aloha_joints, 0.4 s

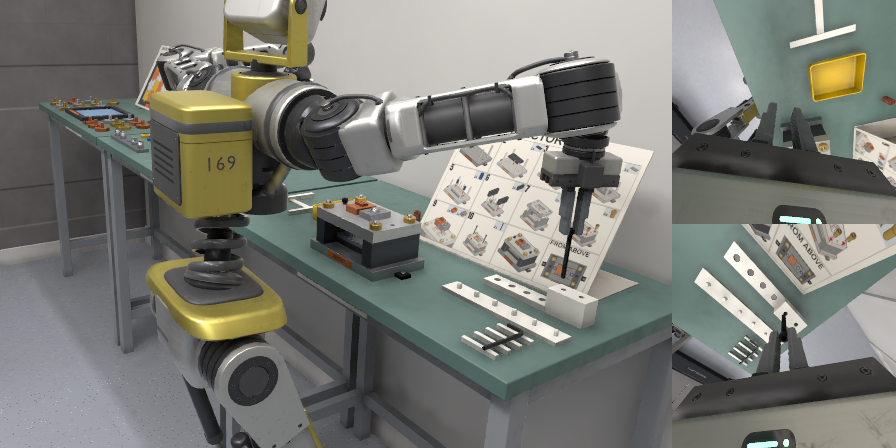R joints 119 55 -120 98 -75 83 -26, 454 -297 158, 0 0 -100, 90 -44 0, 12. L joints 132 87 -114 140 -75 100 121, 263 301 177, 1 0 -100, 92 -39 1, 21. Torso joints 422. Base. Camera -422 -959 488, 51 80 -32, 85 -52 4
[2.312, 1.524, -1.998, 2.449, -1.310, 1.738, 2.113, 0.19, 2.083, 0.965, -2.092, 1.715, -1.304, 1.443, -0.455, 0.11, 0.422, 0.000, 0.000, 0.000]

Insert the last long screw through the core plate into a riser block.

[2.312, 1.525, -1.998, 2.449, -1.311, 1.738, 2.113, 0.19, 2.180, 0.868, -2.042, 1.888, -1.207, 1.472, -0.206, 0.00, 0.422, 0.000, 0.000, 0.000]
